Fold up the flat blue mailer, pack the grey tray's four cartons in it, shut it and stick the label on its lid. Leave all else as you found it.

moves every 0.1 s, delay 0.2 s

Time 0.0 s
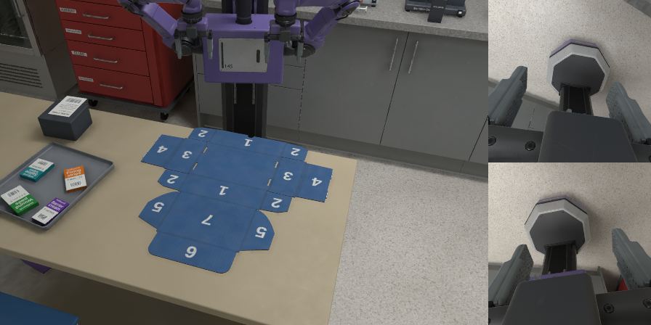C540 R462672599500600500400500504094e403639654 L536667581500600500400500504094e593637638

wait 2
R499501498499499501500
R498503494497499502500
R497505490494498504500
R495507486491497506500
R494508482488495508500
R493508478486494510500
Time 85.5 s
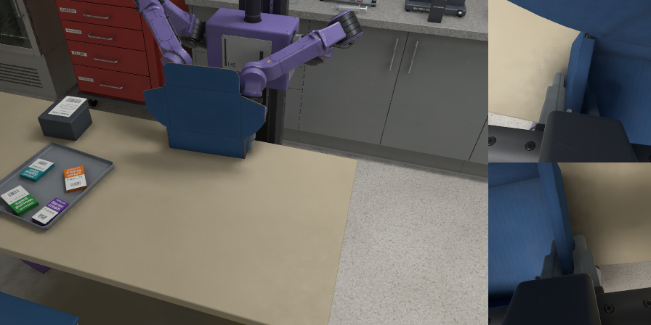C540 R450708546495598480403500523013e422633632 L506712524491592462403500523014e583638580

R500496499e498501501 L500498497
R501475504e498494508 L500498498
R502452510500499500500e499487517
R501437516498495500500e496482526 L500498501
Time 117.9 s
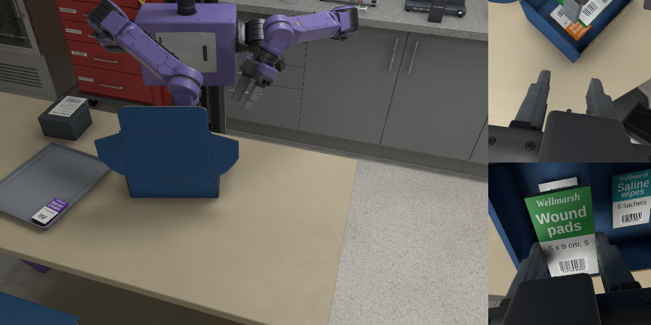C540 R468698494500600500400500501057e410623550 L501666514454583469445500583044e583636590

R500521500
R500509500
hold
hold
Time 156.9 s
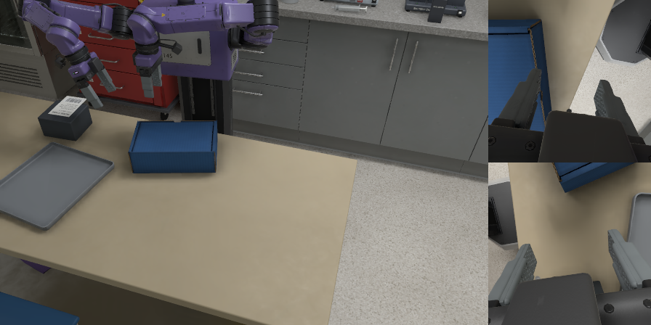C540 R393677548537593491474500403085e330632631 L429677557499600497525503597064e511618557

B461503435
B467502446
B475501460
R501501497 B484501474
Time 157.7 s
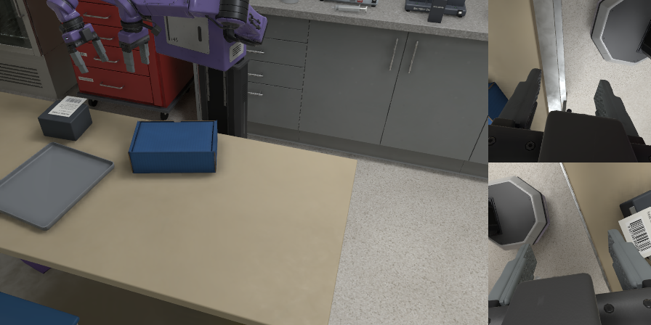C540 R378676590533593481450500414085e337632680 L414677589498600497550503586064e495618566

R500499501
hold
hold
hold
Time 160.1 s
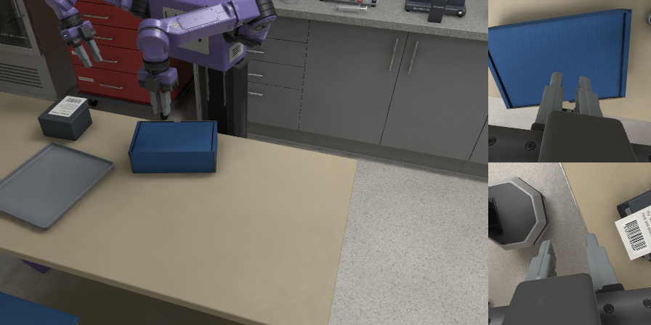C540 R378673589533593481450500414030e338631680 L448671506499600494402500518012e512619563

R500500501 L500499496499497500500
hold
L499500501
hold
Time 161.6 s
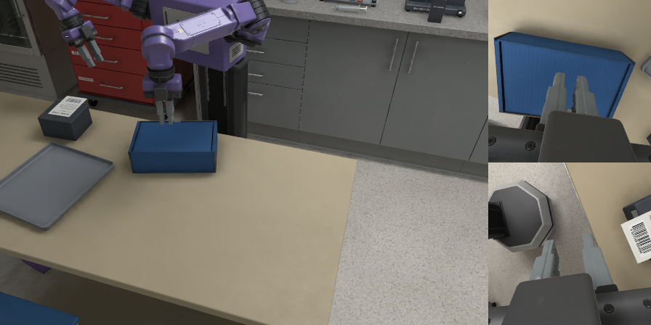C540 R383675591542590485447511416030e338630680 L450670499500600493400500500012e509620563

R533505509518517472500e508483500
R528502504519524470500e510482502
R520499496520531468500e511480504
R507497487520537468500e512479506
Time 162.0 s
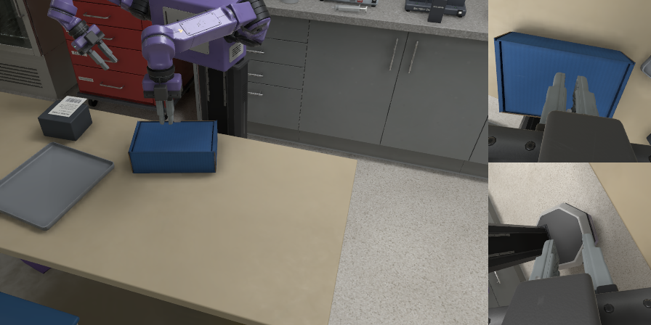C540 R394677593568573490440547436030e341624680 L450670499500600493400500500012e509619563

R491496479520543470500e513478507
R473497474519547472500e513479510
R457498472517549475500e514480512
R444500475515549478500e514482513
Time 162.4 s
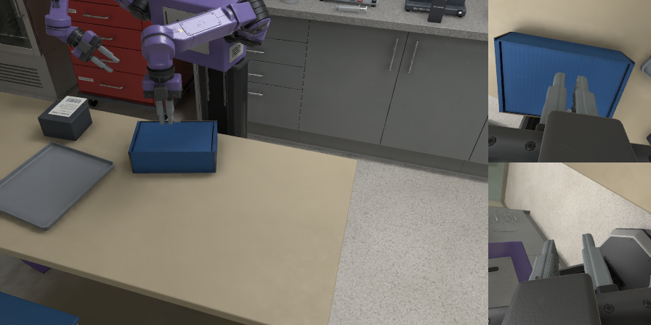C540 R390675586579550464443580485030e345616682 L450670499500600493400500500012e509619563

R436501480512547481500e514483513
R435502487510543484500e512485512
R440503493508536488500e510488510
R452503498506528491500e508491508
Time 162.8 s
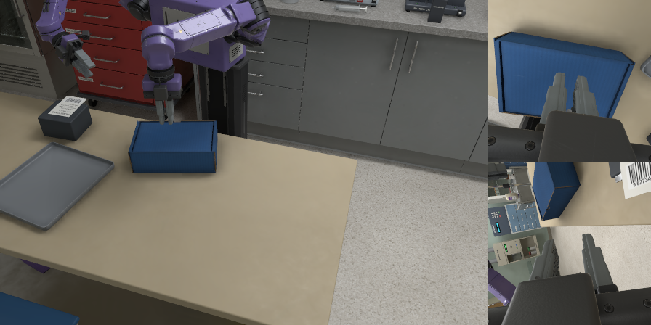C540 R370676579562541434463590522030e350610687 L450670499500600493400500500012e509620563

R467502500503518494500e506495506
R484500501501509497500e503497503
R494500500e501499501
Re500499501
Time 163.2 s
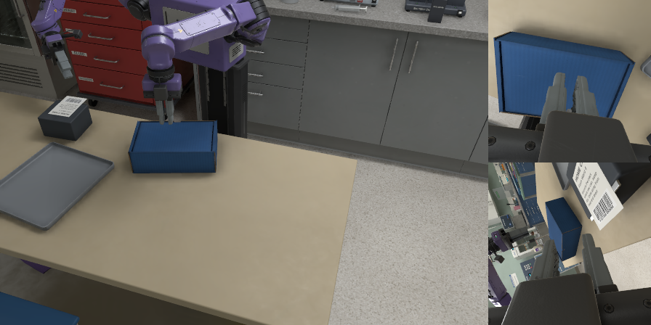C540 R356677579546540421480592535030e353608689 L450670499500600493400500500012e509620563

hold
R501500500
hold
R501508500496500498500
R501518500491500495500
R501527500486500491500
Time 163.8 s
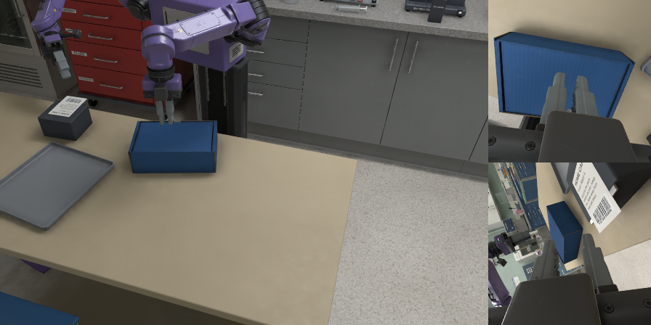C540 R356677579546540421480592535030e352609689 L450670499500600493400500500012e509619563

R499530501484500490500
R499531501483500490500
R500530501483500491500 L500500500
R503526498486500492500
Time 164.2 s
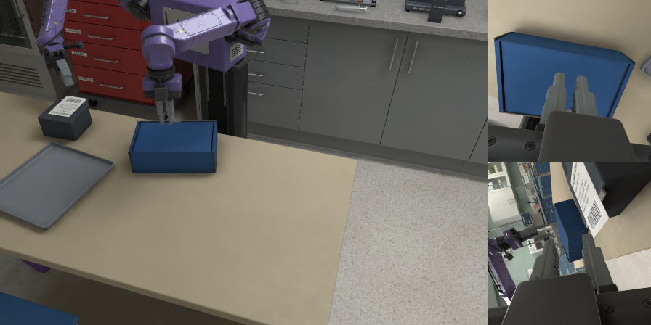C540 R356687579550519415491598516030e339628693 L450670499500600493400500500012e509619563

R505520492489500494500
R508512486493500496500
R510506483
R509501486
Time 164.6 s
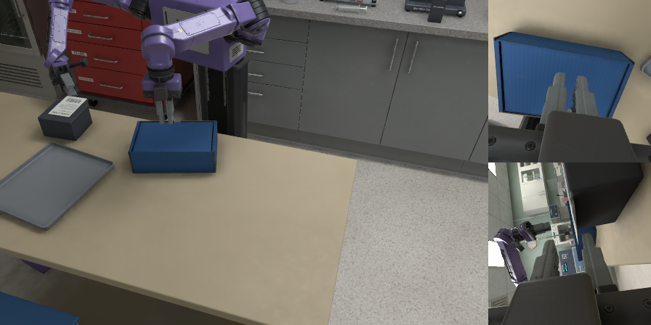C540 R358695577551501414499600501030e334642689 L450670499500600493400500500012e509619563

hold
hold
hold
R500500501500500500470
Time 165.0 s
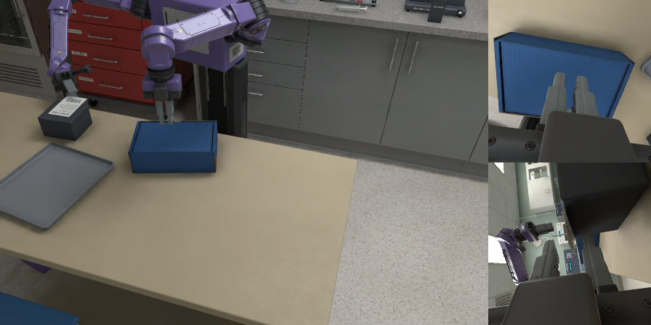C540 R360696573551500414500600500030e334642686 L450670499500600493400500500012e509619563

hold
hold
R500499500
R500494500
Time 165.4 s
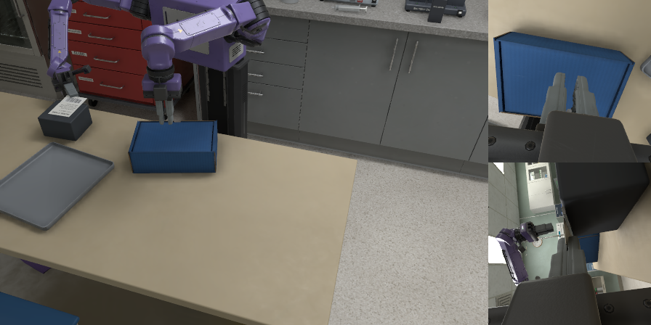C540 R360696573551500414500600500000e334642686 L450670499500600493400500500012e509619563

R500479500
R500464500e505482513
R500454501
R501456501500500500500
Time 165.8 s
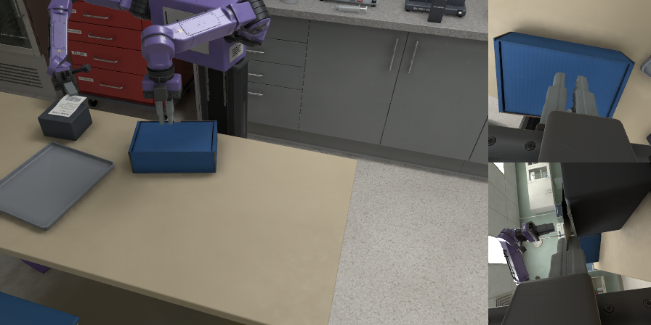C540 R360692573551500414500600500000e334640688 L450670499500600493400500500012e509619563

R501471500
hold
hold
hold
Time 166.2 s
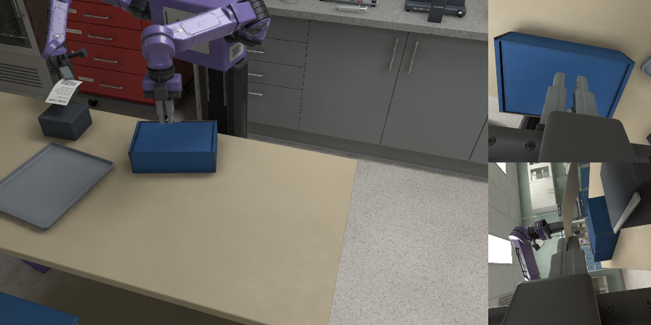C540 R360678573550501414500600500000e336635693 L450670499500600493400500500012e509620563

hold
R518500480500498500500
R536500461500496500500
R553501447500494500500e504496438
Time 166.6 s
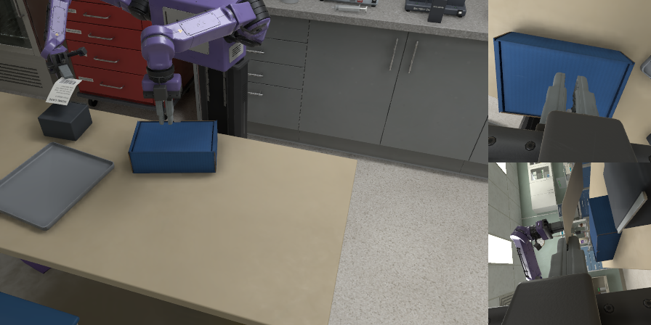C540 R360678573551500414500600500000e336635691 L450670499500600493400500500012e509619563

R557502447500494500500e508498438
R561501452500494500500e512500440
R563501457500494500500e515504444
R566501461500495500500e518505447
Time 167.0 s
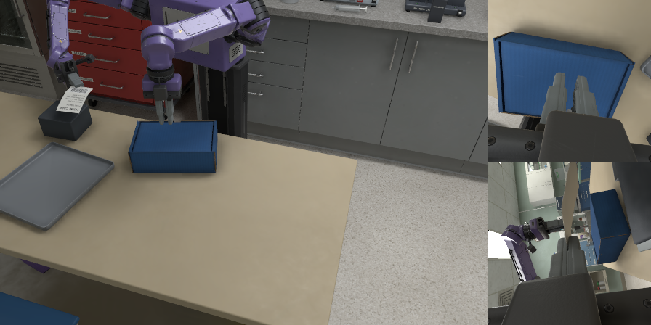C540 R380678553557500418500600500000e338634669 L450671499500600493400500500012e509619563

R569501463500495500500e521507449
R571501467500495500500e524507452
R572501471500494500500e526508455
R573501477500495500500e528509458
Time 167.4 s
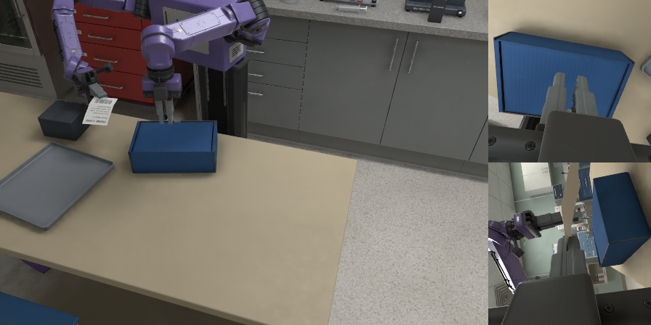C540 R404679539563500422500600500000e346636650 L450670499500600493400500500012e509619563

R575500480500495500500e530509460
R576500485500495500500e533509462
R574502488500495500500e534508466 L500503501
R561512492504496500500 L501518505
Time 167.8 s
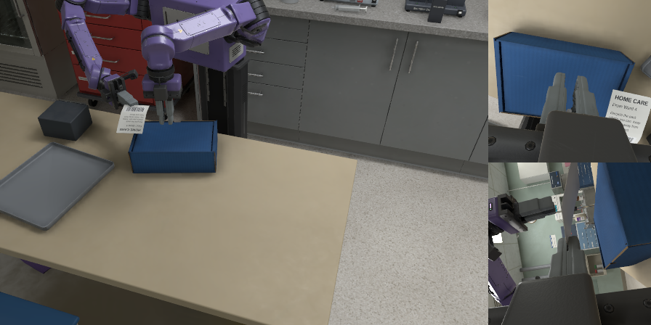C540 R431679531568500427500600500000e356639635 L450670499500600493400500500012e509619563

R544522495508497500500 L502535509
R523529498510499500500 L502545512
R510528499510500500500 L501544512500499500500
R502519501507500500500 L501538509e509509495
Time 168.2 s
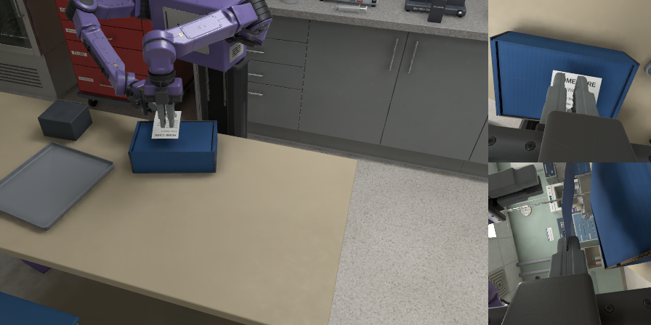C540 R448684529571504430500600506000e366642627 L451678501500600493400500500012e513621562

L500531506e506510495
L501525503
R500500500 L500520501
L500512500
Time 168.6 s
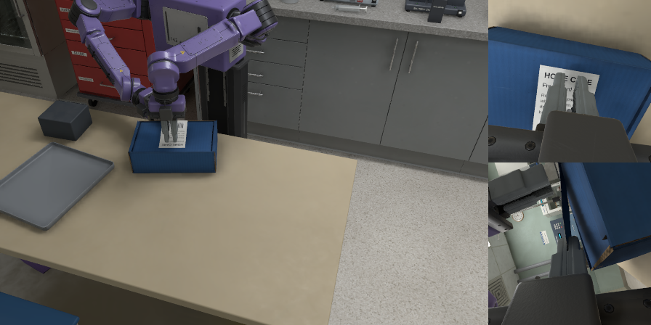C540 R449690529571510430500599514000e366644626 L451693504500600493400500499012e515624561

L500506500
hold
hold
R500500500500500500516
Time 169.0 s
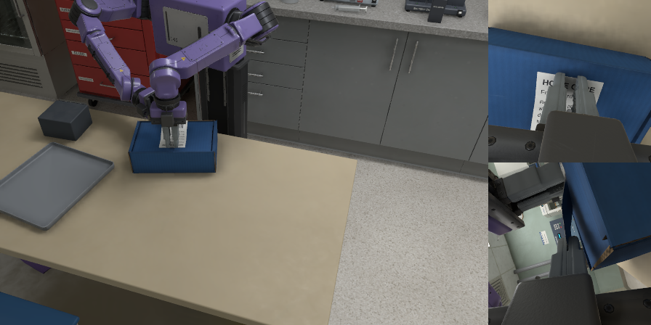C540 R449690529571510430500599514000e367644626 L451694504500600493400500499013e515624560

hold
hold
hold
R500501508
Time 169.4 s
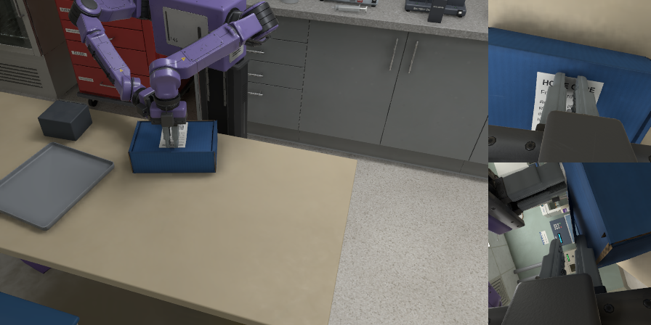C540 R449690529571510430500599514016e366643626 L451694504500600493400500499013e515624560

R499501523
R499497535 L500500503
R499491537 L500491508
R500484533500500500507 L500487516
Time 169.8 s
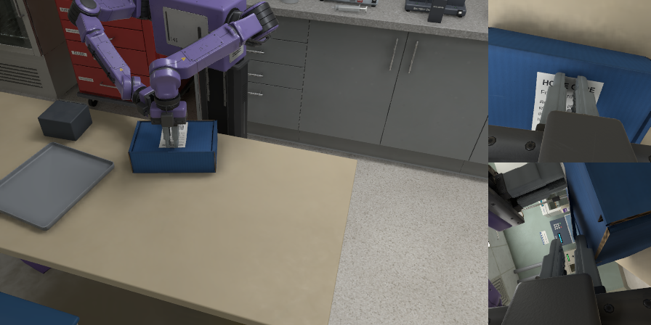C540 R449690536571510430500599514016e363642629 L451694504500600493400500499012e515624560

R500479531 L500488525500500500500
R501482525500500500514 L500500526
R500489514 L500512517e507501500
L500516505
